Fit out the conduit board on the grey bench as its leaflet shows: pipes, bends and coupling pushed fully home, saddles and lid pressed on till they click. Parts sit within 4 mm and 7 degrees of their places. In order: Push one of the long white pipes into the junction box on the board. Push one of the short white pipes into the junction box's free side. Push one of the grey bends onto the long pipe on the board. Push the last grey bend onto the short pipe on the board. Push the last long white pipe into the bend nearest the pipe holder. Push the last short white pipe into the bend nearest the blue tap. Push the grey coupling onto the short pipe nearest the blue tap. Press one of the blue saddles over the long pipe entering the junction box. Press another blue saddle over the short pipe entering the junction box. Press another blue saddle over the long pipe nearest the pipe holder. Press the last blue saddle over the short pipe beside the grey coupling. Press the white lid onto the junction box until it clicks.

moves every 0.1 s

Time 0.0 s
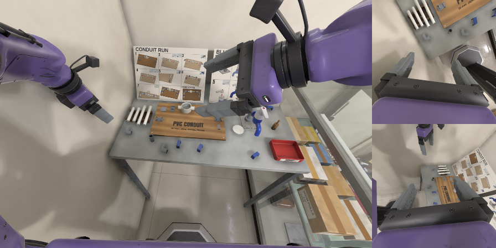C551 R509548308428558539519463591094e622542254 L428591335509596526572512431094e461508252

hold
R500497500 L500497500
R500490500e500491500 L500490500e500491500
R500481500e500482500 L500481500e500482500
R500471500e500473500 L500471500e500474499
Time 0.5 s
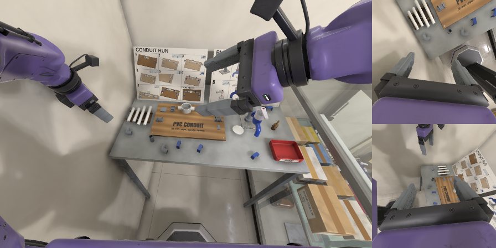C551 R509547308428558539519463591094e622541254 L428591335509596526571512431094e461508252

R500467499e499469500 L500467499e500471499
R500467499e499469500 L500467499e500470499
R500469500e500470500 L500469500e500470500
R500475500e501472500 L500475500e500470502
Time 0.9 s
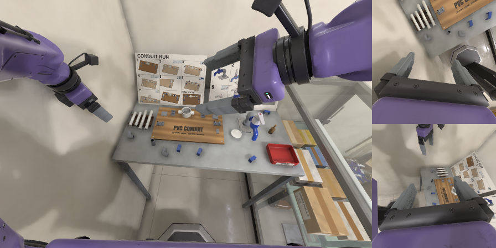C551 R509546308428558539519463591094e622541254 L428590335509596526571512431094e461508252

R500483500e501479500 L500484500e500478503
R500492500 L500492500
hold
hold
